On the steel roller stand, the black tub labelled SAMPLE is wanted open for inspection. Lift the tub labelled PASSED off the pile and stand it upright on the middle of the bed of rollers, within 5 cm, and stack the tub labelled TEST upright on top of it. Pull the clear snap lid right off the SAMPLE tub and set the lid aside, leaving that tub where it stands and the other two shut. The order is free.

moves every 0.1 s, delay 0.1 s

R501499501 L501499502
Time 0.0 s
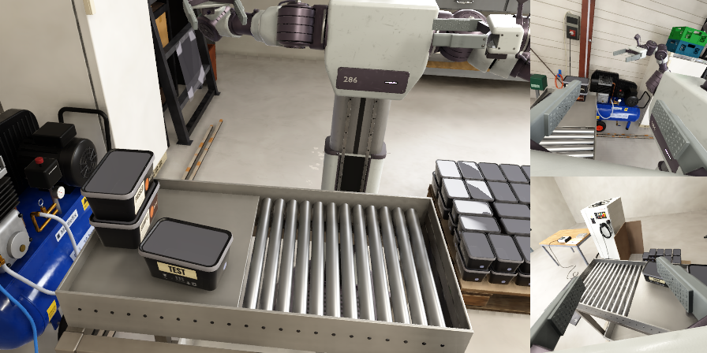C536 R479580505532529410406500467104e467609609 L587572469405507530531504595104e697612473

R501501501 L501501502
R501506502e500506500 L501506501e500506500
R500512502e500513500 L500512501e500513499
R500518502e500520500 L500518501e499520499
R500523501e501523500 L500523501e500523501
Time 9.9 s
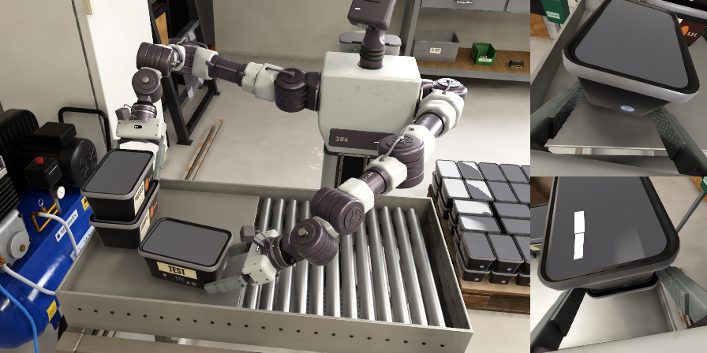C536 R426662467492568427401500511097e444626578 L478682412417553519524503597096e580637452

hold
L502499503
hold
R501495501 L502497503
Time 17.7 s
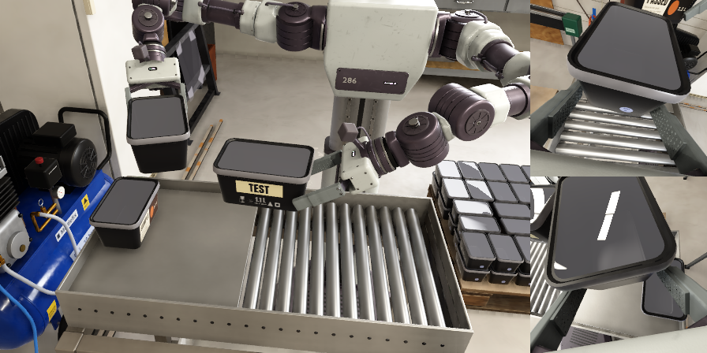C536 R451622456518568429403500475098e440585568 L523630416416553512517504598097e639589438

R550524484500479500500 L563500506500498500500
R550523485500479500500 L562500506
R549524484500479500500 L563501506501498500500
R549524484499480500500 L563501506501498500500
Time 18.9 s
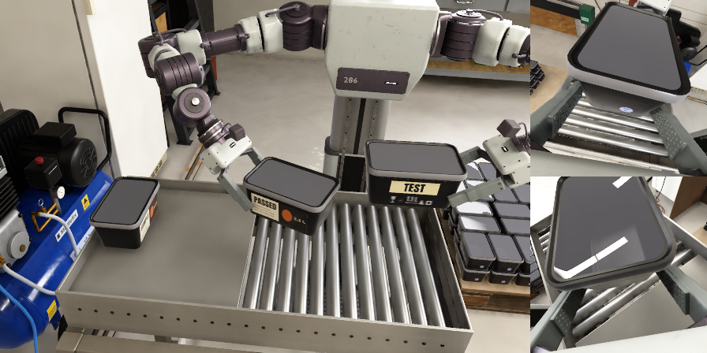C536 R506651436564568466453500412098e441605519 L591631420415553505508504600097e694591466

R543525487499482500500 L515499502500499500500
R541525489499484500500 L506499502
R535524492500488500500
R529521494500491500500
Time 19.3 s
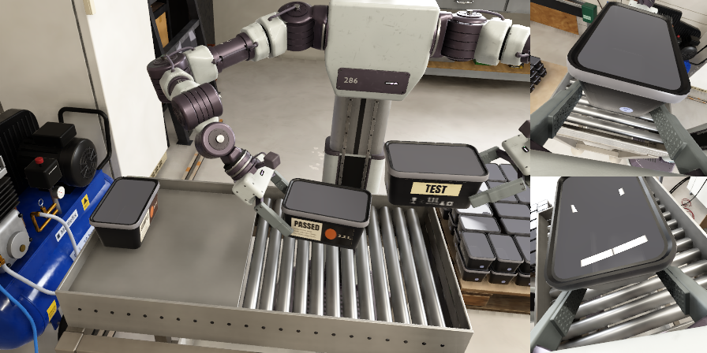C536 R523662430571568483477500403098e450611500 L599631420415553504507504600097e698591471

R521518496500494500500
R515514499
R507508501
hold
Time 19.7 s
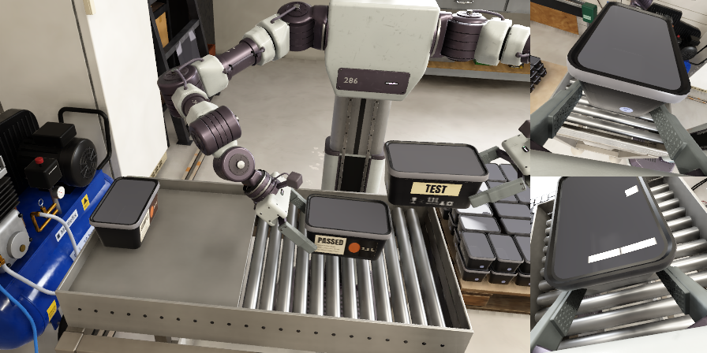C536 R532669427572569490487500401098e457615492 L599631420415553504507504600097e698591471

hold
hold
R500499501
hold
hold
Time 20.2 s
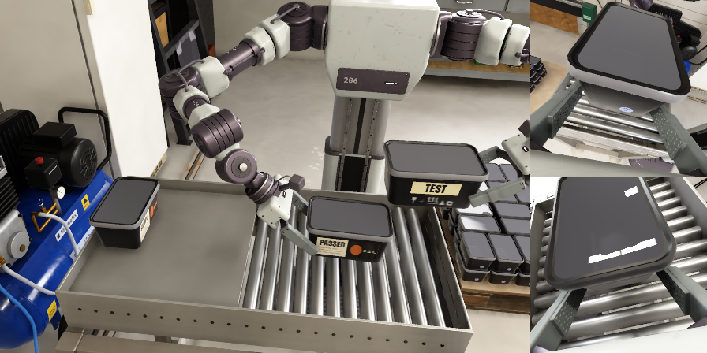C536 R533670427572569490486500401098e457616492 L599631420415553504507504600097e698591471

R499499501 L498499501
hold
L498499501
L499499501
L499499501
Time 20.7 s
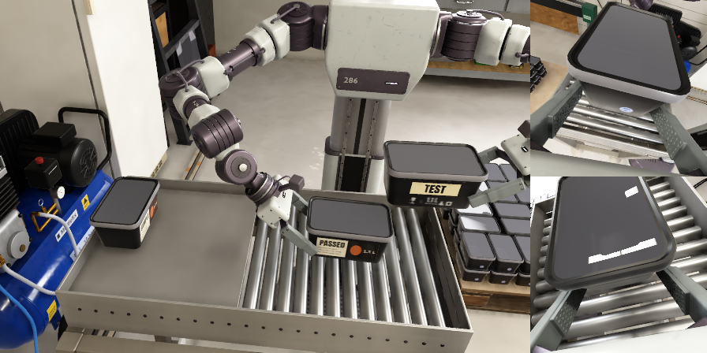C536 R533670427572569490486500401098e457616491 L598631420415553504507504600097e698591470

R500499502
R500500502
R500504502
R500508502500499499500
R500514502
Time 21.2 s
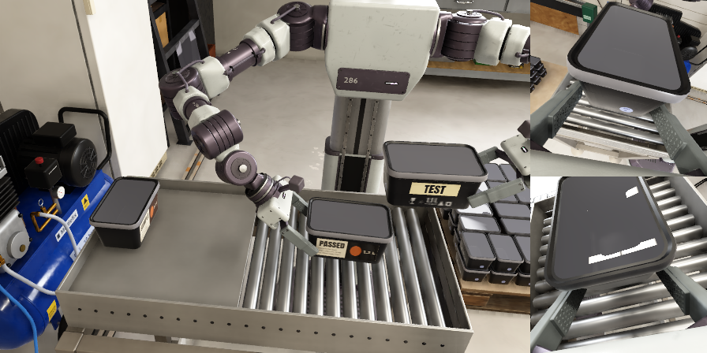C536 R533671427572569490486500401098e457616492 L598631419415553504507504600097e697591470

R500518502
R500518502500499500500
R500515502
R500510501
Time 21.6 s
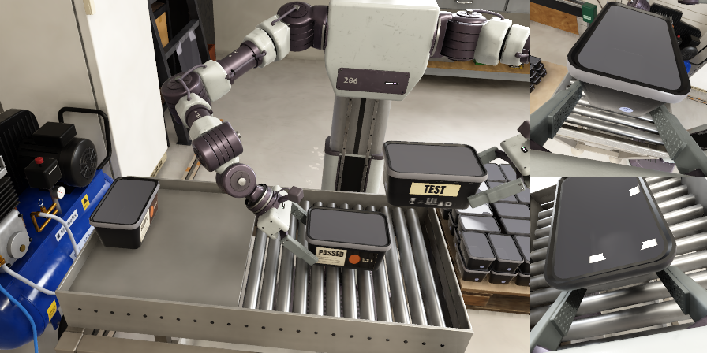C536 R533678428573568491488500401098e459619491 L598631419415553504507504600097e697591470

R500507501
R500503501
hold
hold
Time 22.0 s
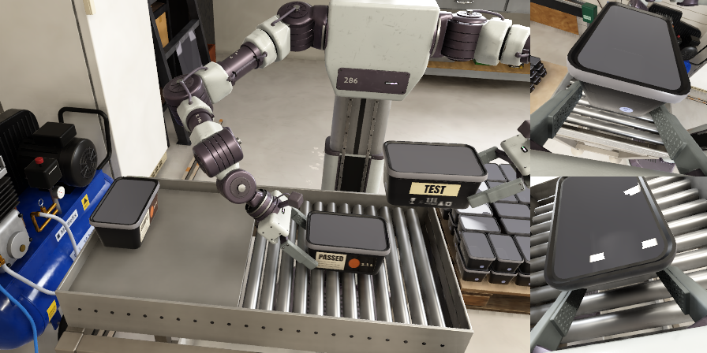C536 R533681427573568492488500401098e460620491 L598631419415553504507504600097e697591470

hold
R500500502499500501514
hold
hold
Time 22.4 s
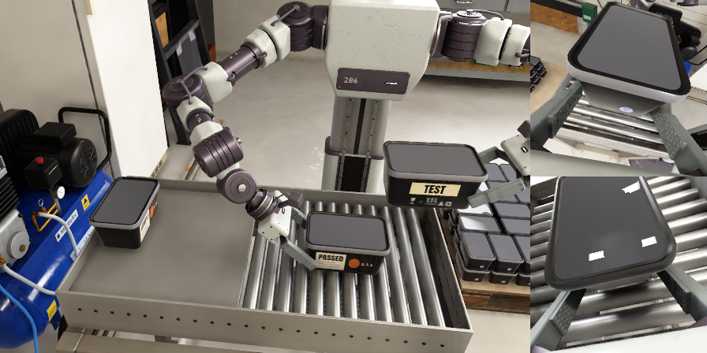C536 R533681428573568491488500401103e459620491 L598631419415553504507504600097e697591470

hold
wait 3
L497500502
R499499501 L495501502
R495498502 L492502502
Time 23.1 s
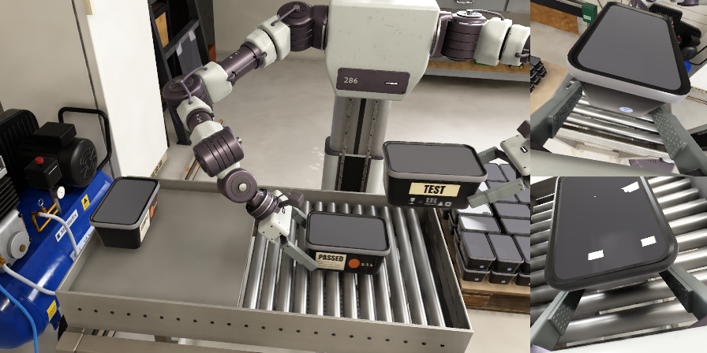C536 R533681428572568491488499401104e459620491 L598631420415553504507504600097e697591470

R490496502 L491503502500500501500
R483493503 L489504502
R478489503 L487504503
R471483504500501500500 L485505503499500501500
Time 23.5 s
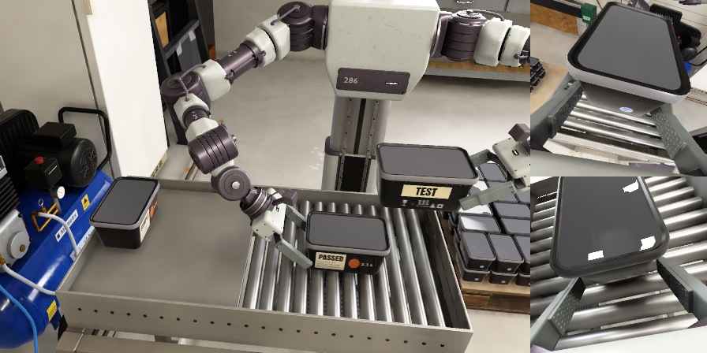C536 R529679428572568491488499401104e458619492 L594633420415552504507504600097e696592469

R465476503500503499500 L483506503
R461469503499507499500 L481507503499499501500
R459465503499512498500 L480507503e490502491
R455461503498518498500 L480508504
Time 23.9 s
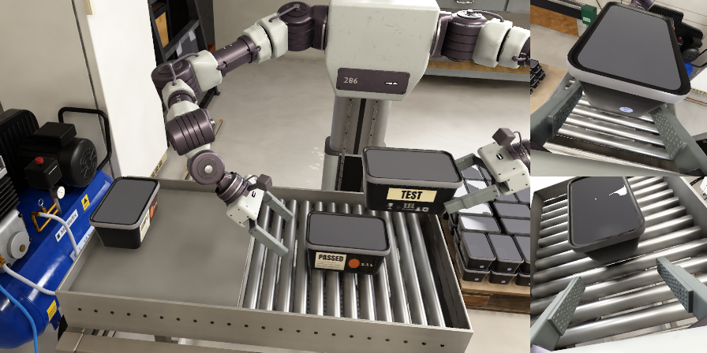C536 R515670429572568486482499402104e452613498 L587636420414552503506505600097e694594466

R453462504497522497500 L480507504
R450465507497525497500 L481508503500500501500
R448470510497527497500 L481508503
R445475514497528497500 L482508502499499501500
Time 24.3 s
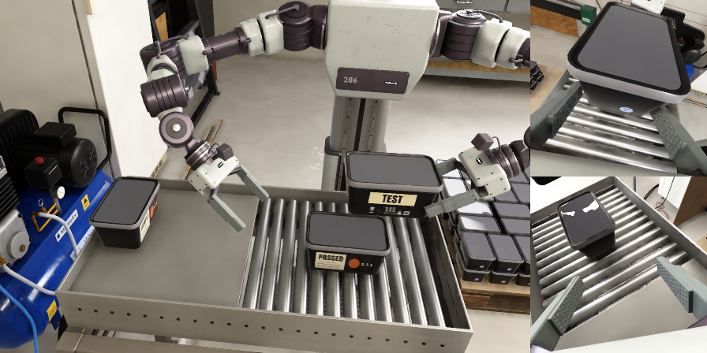C536 R496656431566565462453497412104e442608517 L580639421414551503506505600097e690595462

R445481518496527497500 L481508502499499501500
R444488524496526497500 L482509503
R444493528496525497500 L483509502
R447499533497524497500 L485510502
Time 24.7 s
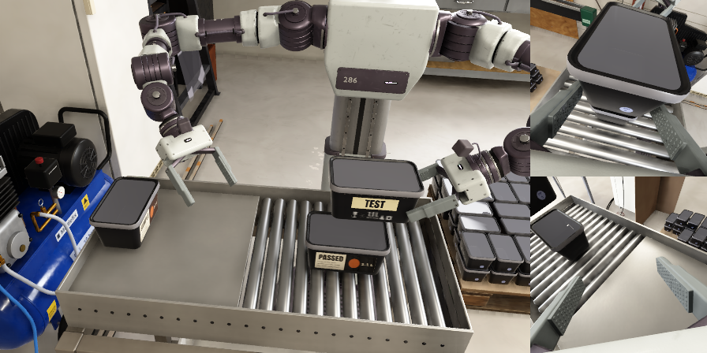C536 R474650439550560438425495434104e437599543 L572643422414551502505505600097e686598459

R449503535497523497500e505464551 L487510502
R452507538497523498500 L489509502500499501500
R454509540496522498500 L490508502
R456513544497522498500 L492508502
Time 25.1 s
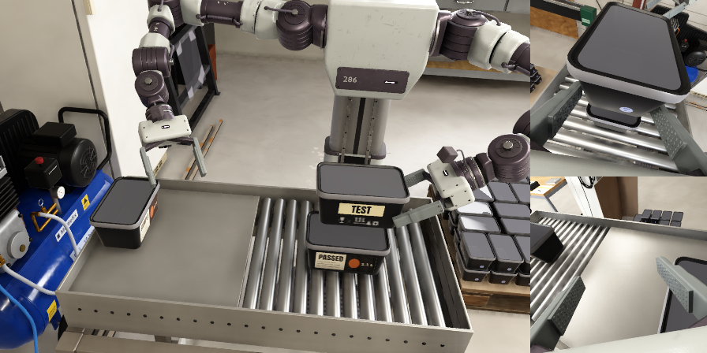C536 R455651453530556423408496461104e439585564 L566647423414550501505505600097e682600456

R457516545497521498500 L494507501
R461519546497521497500 L496506501
R464521546497520498500 L497505501
R469520542497518498500
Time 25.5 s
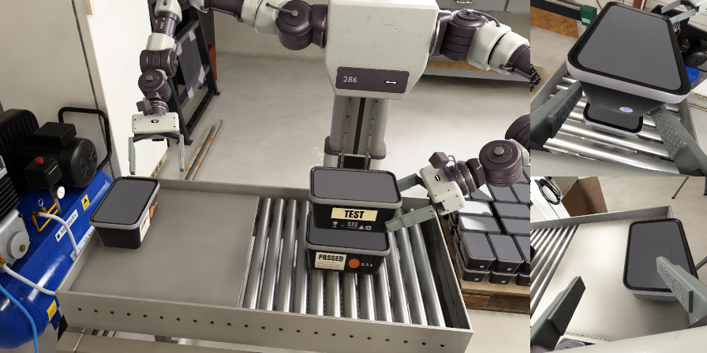C536 R439658471509553415401498489104e443576575 L564650423413550501505505600097e680603455

R475518536498516499500
R482515529498512499500
R487511522499509499500
R493506512499505500500
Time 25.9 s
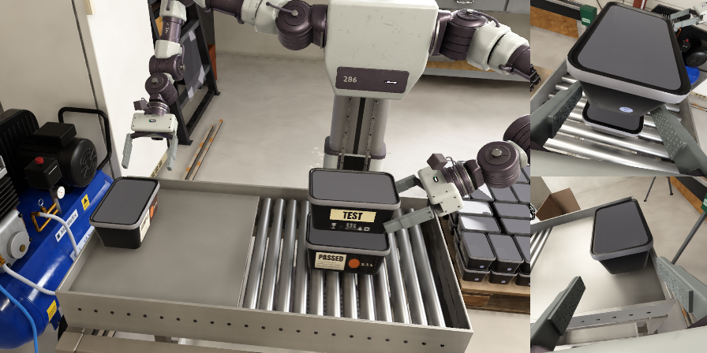C536 R429665484493550414400500508104e445576578 L563650423413550501504505600097e679603454

hold
hold
L501499501
hold
hold
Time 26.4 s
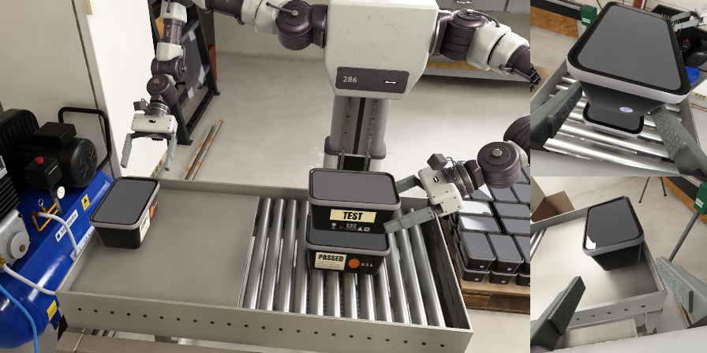C536 R428666486490550414401500511104e445577579 L563650423413550501504505600097e679603454

hold
L502499501
R502498501 L503499501
hold
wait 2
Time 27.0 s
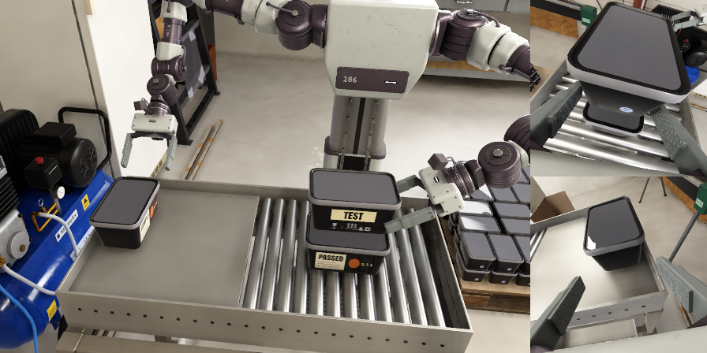C536 R428666486490550414401500511104e445577579 L564650423413550501504505600097e680603454

R501503497 L501501501
R501507492 L501504501500501500500
R500513485 L501508501
R500515480 L501510501500502500500
R500516479 L502511502
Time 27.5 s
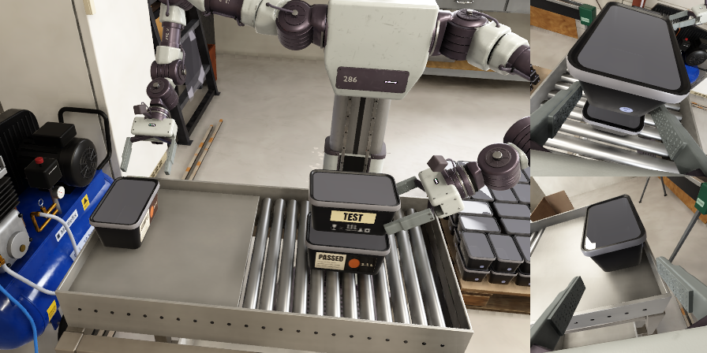C536 R428669483490550414401500511104e443579576 L564652423414550502505505600097e679604454

R501512480 L502511502501502500500
R500507484 L502510502
R501503486 L502509502
R500501489 L502507502
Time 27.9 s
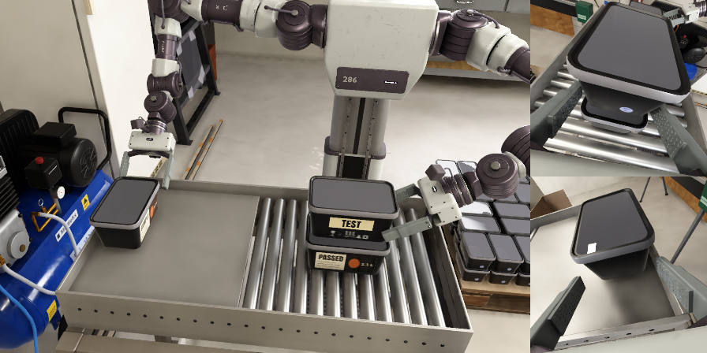C536 R427674475491550414401500511104e440586570 L564657423414551504508504600097e678606454

R500500489 L502506501
R500499489 L501504501
R500499490 L501503501500500500500
R501499492
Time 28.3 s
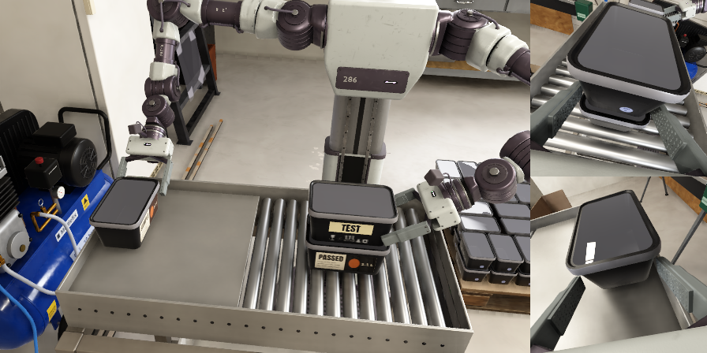C536 R427675470490550414401500511104e440588568 L564659423414551504508504600097e678607454

R501499494
hold
hold
hold
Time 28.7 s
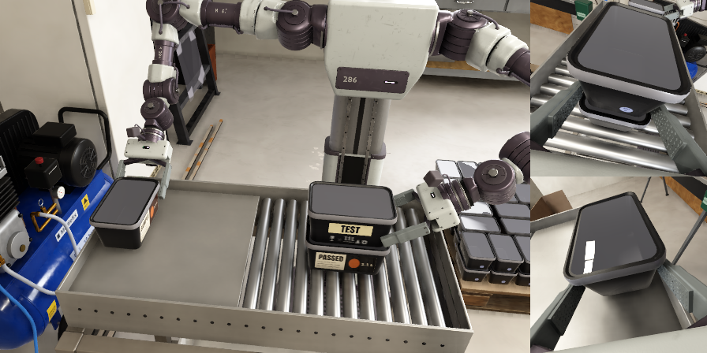C536 R427675467490550414401500511104e439589566 L564660423414551504508504600097e678607454

hold
R501499501500500500460 L501499501500500500514
R501499501500500500460
R501498501500500500460
